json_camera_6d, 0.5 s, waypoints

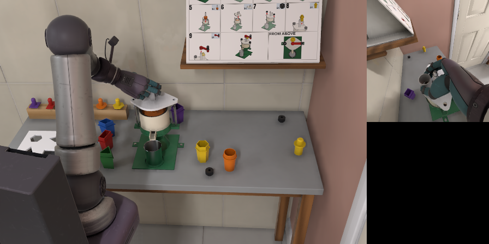R -107 -117 1342, 47 20 86, 79 32 -51, 30, tips 16 24 124, 24 69 126, 6 68 125, -10 43 56, -22 42 51. Base. Camera 952, -5 -79 -61
{"arm": {"position": [-0.107, -0.117, 1.342], "rotation": [0.379, -0.925, 0.004, 0.794, 0.323, -0.514], "gripper": 0.030, "thumb": [0.016, 0.024, 0.124], "index": [0.024, 0.069, 0.126], "middle": [0.006, 0.068, 0.125], "ring": [-0.010, 0.043, 0.056], "little": [-0.022, 0.042, 0.051]}, "base": [0.000, 0.000, 0.000]}

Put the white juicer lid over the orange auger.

{"arm": {"position": [-0.106, -0.107, 1.350], "rotation": [0.382, -0.924, 0.010, 0.795, 0.323, -0.514], "gripper": 0.015, "thumb": [0.019, 0.050, 0.116], "index": [0.022, 0.054, 0.121], "middle": [0.006, 0.059, 0.121], "ring": [-0.010, 0.042, 0.056], "little": [-0.021, 0.041, 0.052]}, "base": [0.000, 0.000, 0.000]}
